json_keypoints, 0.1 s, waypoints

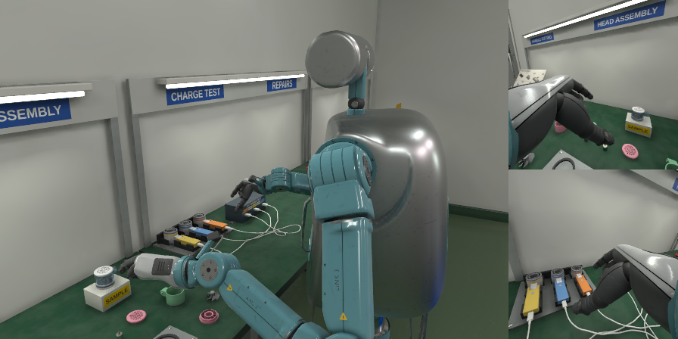R 496 -314 170, 63 18 -75, 52 -82 24, 57, tips 16 -2 125, 15 96 126, 6 43 74. L 469 277 207, 65 -44 -62, -74 -55 -39, 57, tips 15 3 125, 15 -96 125, 7 -44 74. Base. Camera -34 907 656, 34 -90 -26, -94 -34 -2
{"right": {"points": [419.8, -334.7, 261.0, 475.8, -282.3, 161.1, 515.4, -345.1, 179.7], "thumb": [15.8, -2.0, 124.7], "index": [14.9, 95.9, 125.9], "middle": [6.0, 43.2, 73.9]}, "left": {"points": [391.4, 329.9, 281.4, 440.4, 255.6, 192.1, 497.8, 297.7, 221.9], "thumb": [14.9, 2.6, 124.8], "index": [15.0, -95.6, 125.4], "middle": [6.6, -43.7, 74.4]}, "base": [0.0, 0.0, 0.000]}

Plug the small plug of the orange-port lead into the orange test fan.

{"right": {"points": [404.1, -336.0, 269.1, 459.6, -276.0, 173.2, 506.1, -332.8, 195.3], "thumb": [15.0, -2.2, 124.7], "middle": [5.7, 43.5, 73.7]}, "left": {"points": [390.6, 329.8, 282.2, 439.8, 255.8, 193.1, 496.6, 297.5, 222.5], "thumb": [14.9, 2.7, 124.7], "index": [15.1, -95.5, 125.4], "middle": [6.6, -43.7, 74.5]}, "base": [0.0, -0.2, 0.000]}
